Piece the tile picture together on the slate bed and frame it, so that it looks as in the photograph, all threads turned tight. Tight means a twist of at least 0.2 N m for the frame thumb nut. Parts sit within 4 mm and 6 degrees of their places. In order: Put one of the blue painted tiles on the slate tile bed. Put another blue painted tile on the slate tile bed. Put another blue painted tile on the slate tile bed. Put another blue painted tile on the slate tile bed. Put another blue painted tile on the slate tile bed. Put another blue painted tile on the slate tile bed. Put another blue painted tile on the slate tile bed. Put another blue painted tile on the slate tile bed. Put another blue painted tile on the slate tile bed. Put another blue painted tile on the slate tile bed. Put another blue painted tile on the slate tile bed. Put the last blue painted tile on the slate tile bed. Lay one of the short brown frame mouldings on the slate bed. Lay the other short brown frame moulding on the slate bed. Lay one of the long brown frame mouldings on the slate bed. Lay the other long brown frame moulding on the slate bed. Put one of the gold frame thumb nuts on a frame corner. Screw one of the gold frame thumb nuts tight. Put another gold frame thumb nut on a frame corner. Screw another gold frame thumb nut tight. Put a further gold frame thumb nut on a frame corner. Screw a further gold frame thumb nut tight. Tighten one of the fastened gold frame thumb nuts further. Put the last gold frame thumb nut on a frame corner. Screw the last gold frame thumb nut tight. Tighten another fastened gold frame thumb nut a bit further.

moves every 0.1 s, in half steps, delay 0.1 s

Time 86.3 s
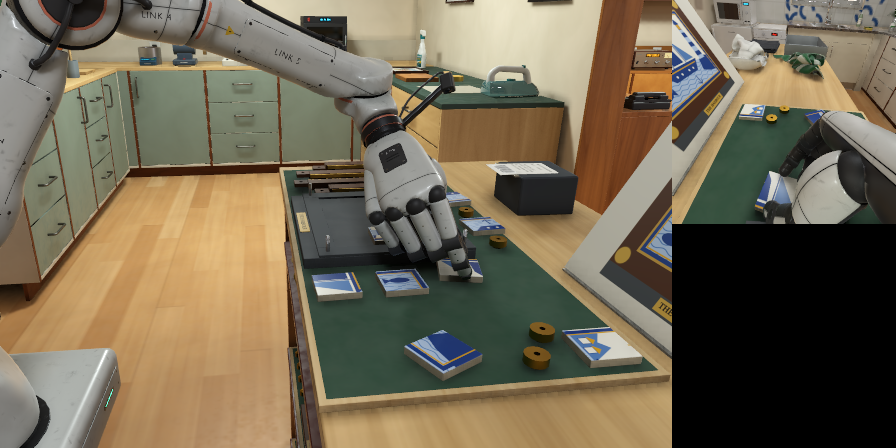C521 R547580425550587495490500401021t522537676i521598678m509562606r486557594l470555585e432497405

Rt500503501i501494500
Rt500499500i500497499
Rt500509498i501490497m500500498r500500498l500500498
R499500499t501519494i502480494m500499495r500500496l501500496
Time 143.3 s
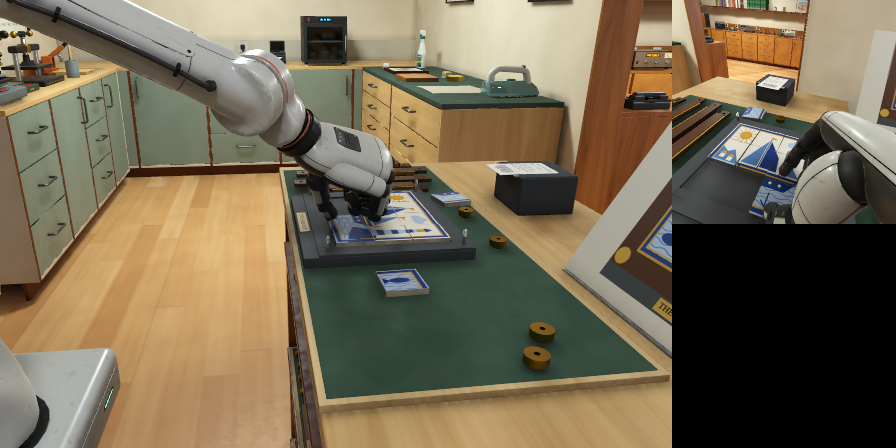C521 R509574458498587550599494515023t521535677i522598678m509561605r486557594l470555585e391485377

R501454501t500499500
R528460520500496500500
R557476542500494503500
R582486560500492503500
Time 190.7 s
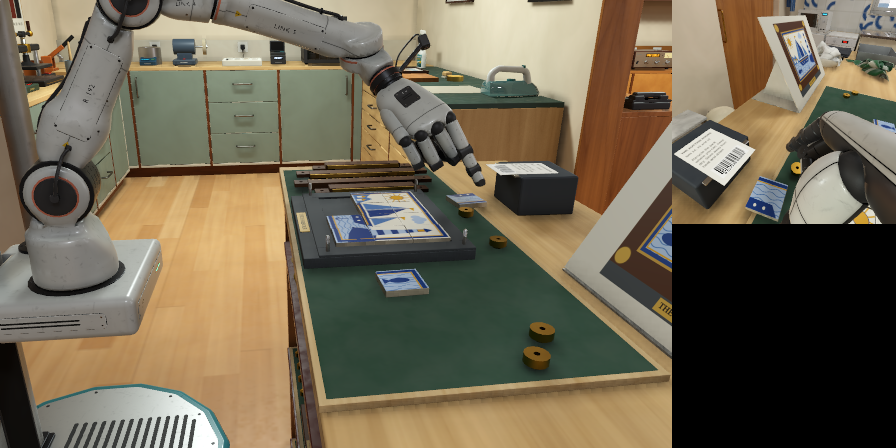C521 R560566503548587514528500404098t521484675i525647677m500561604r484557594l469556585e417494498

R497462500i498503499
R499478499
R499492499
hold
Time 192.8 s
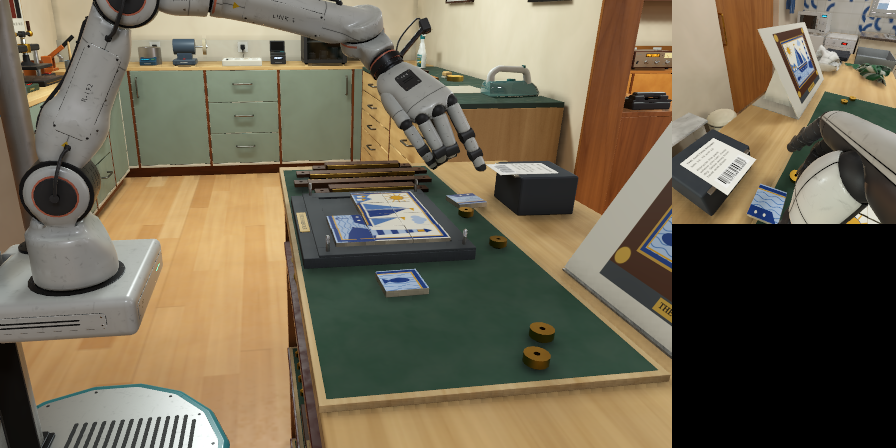C521 R560561503548587514528500404102t521484675i522648676m508567629r485561629l468571640e417494498

Rl500498465
Rm500500495l501501491
Rr500500497l501500497
Rt500504501i500489502r500501495l501501495
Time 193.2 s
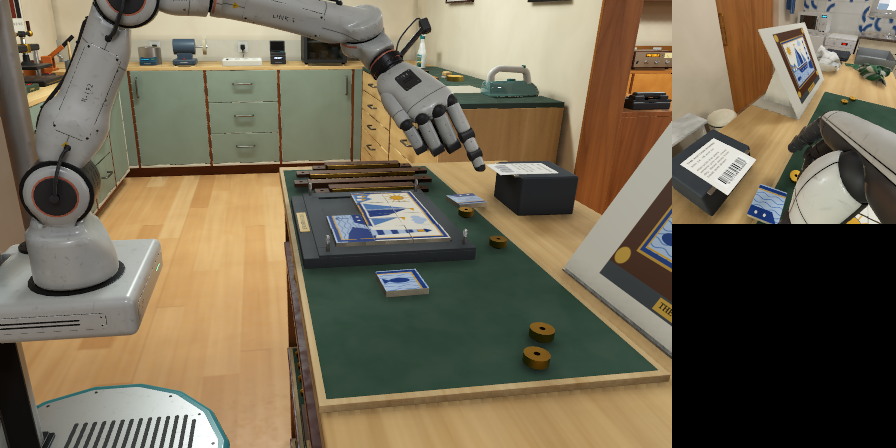C521 R560561503548587514528500404100t521484675i521648676m509562606r485556599l469554589e417494498

R497496497t500509501i500483502
R499496496t500512501i500483501
R499496496t500513500i500487500
R500496497t500512500i500487500
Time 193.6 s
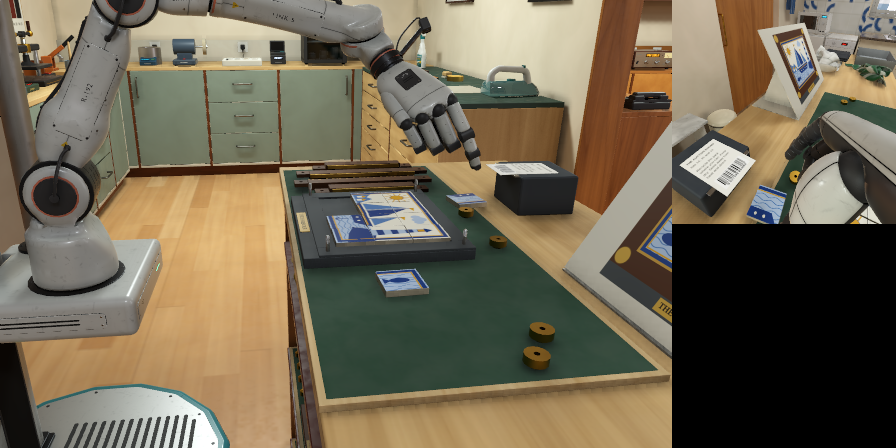C521 R560561503548587514528500404079t522496677i521630678m509562605r485557594l470556584e416493497

R499496496t500512500i500487500
R500498494t500513500i500487500
R500502494t500512500i500488500
R500504497t500511500i500488500
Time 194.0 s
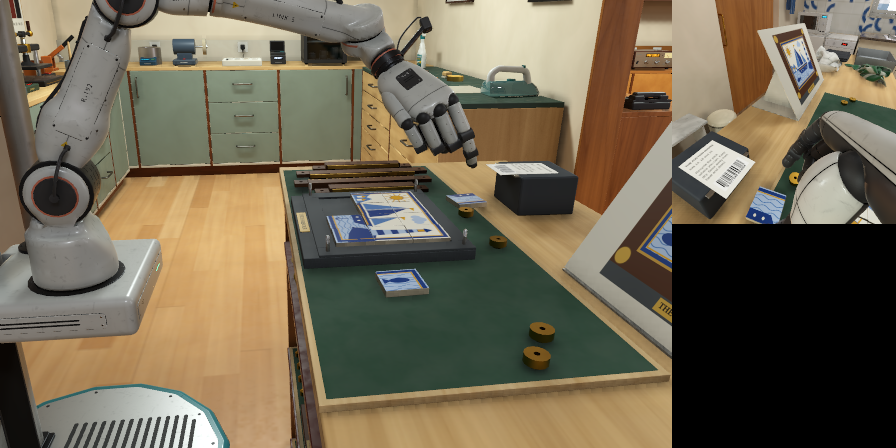C521 R560561502548587514528500404052t522514677i521611678m509562605r485557594l470556584e417494497

R499504499t500511500i500488500
R499504499t500510500i500495500
R497506497t500510500i500496500
R497506497t500510500i500497500
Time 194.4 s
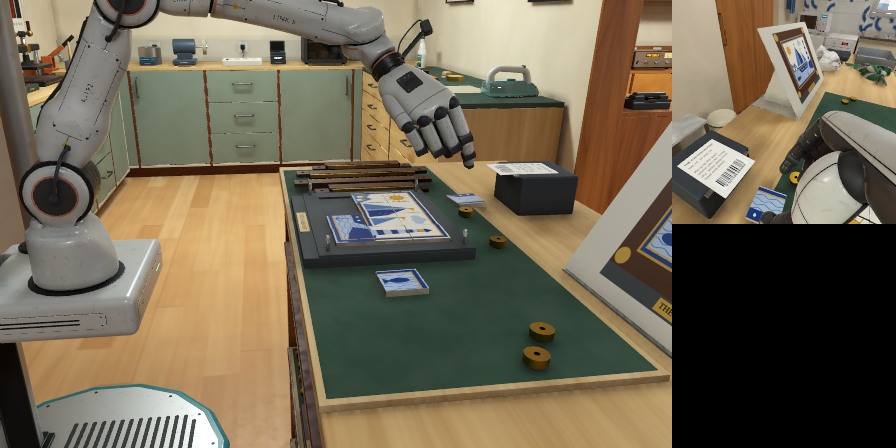C521 R560562502548587514528500404036t522525677i522602678m509562605r485557594l470556584e417494497

R499506499t500502500i500495500r500500499
R499506499i499500500r500501500
R499506499t500503500i499499500
R499506499t500510499i500492499m500500499r500500499l501500499
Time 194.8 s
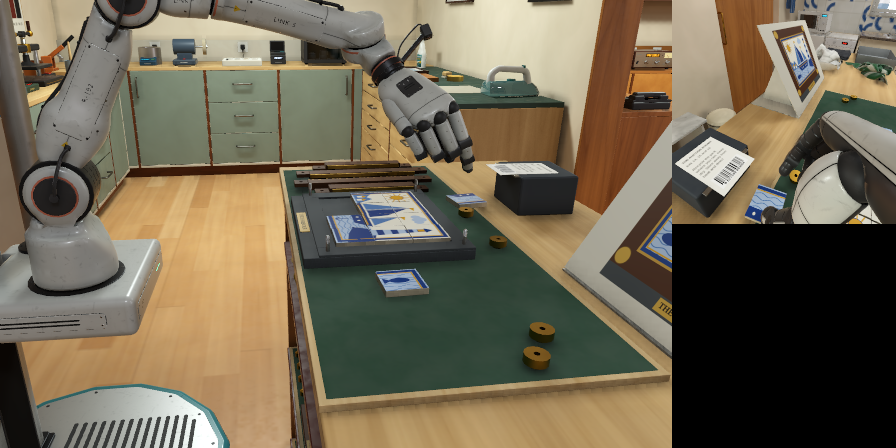C521 R560564501548587514528500404030t521529677i521599678m509562605r485557594l470556584e417494497

R499506499t500501500i500499500r500500499l501500500
R499506499t500501500m500500501r499500500
R499504499m500500501r500500501
R497504497
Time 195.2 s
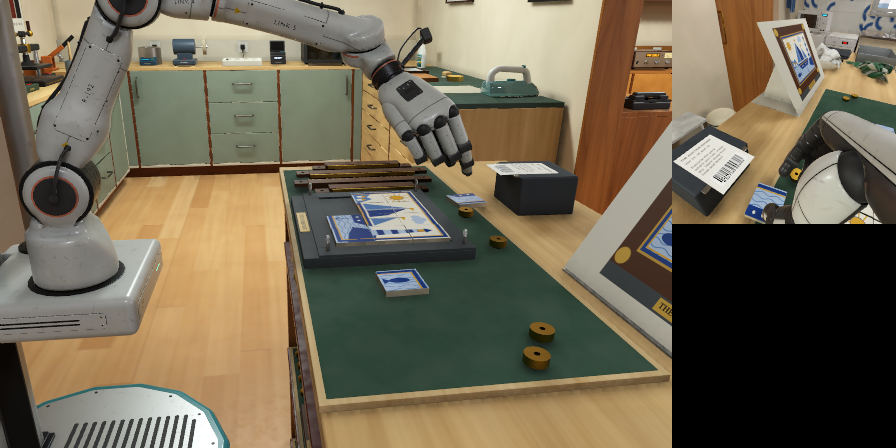C521 R560566501548587514528500404024t521534676i522597678m509562605r485557594l470556584e417494497

R497504497
R499502499
R499504499
R499504499
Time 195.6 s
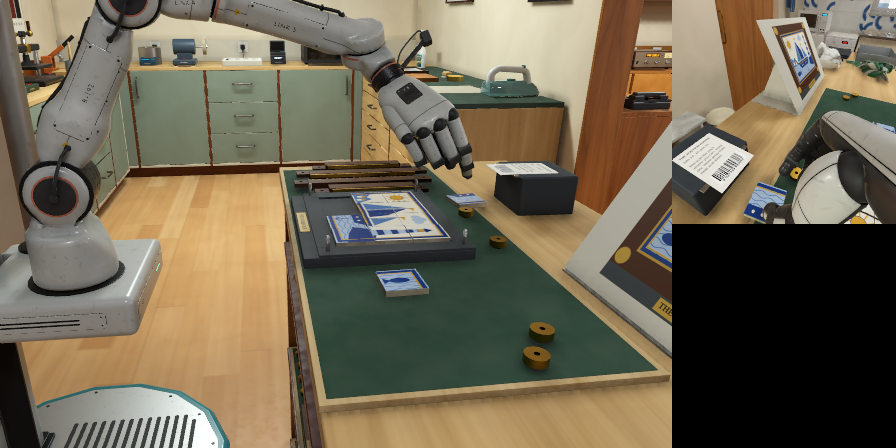C521 R560567501548587514528500404024t521535676i522598678m509562605r486557594l470556584e418494497

R499502499
R499502499
R499502499
R499502499
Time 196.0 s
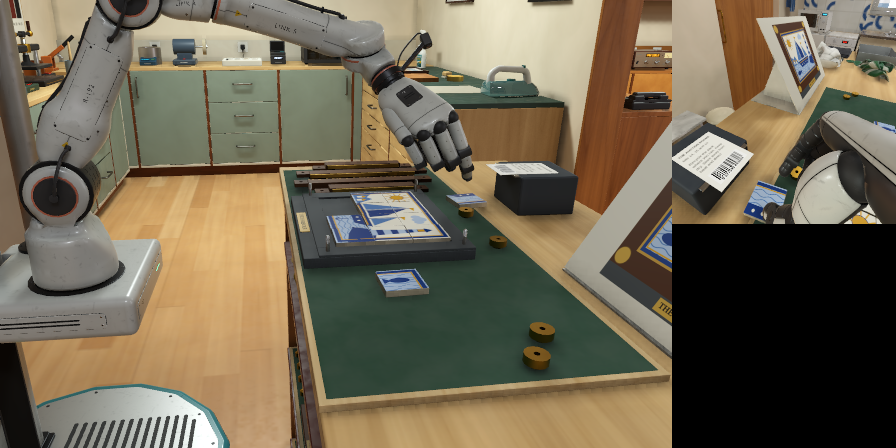C521 R560568501548587514528500404024t521535676i522598678m509562605r486557594l470556584e418494497

hold
R499502499
R499502499
R499502499
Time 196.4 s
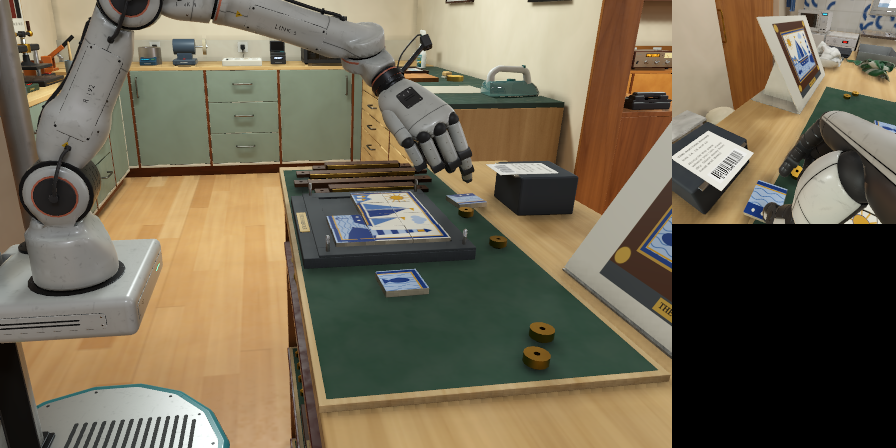C521 R560569501548587514528500404024t521535676i522598678m509562605r486557594l470556584e418494497

hold
hold
R507516502
R517532503500502500500
R521540505
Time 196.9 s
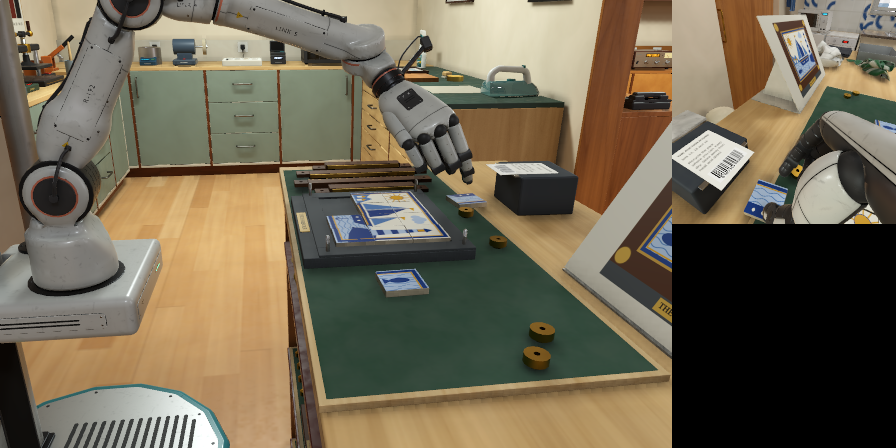C521 R562572501548587514528500404024t521535676i522598678m509562605r486557594l470556584e421496498

R520536506
R513526505
R507514502
R503504500
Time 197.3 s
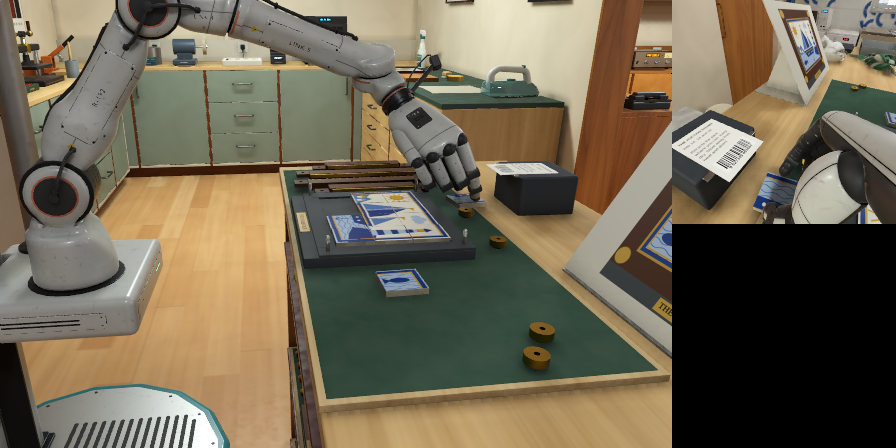C521 R566579502548587514527500404024t521535676i522598678m509562605r486557594l470556584e425498499

hold
hold
Rt500503500i500498500
Rt500505500i500495500
hold
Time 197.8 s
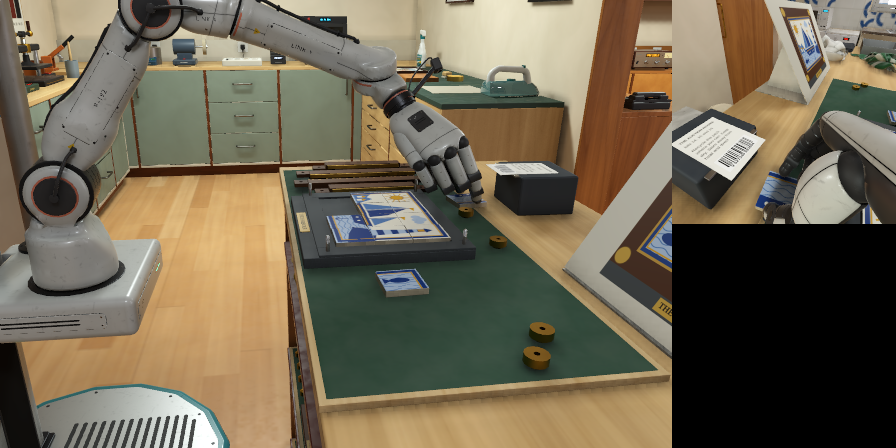C521 R566579503548587514527500404022t522536676i522597678m509562605r486557594l470556584e426499499

Rt500504500i500495500
Rt500503500i500501500
Rt500503499i500495499
Rt501514496i502485496m500500497r500501496l500500498
Rt502523493i504475492m500499495r500500496l501500496
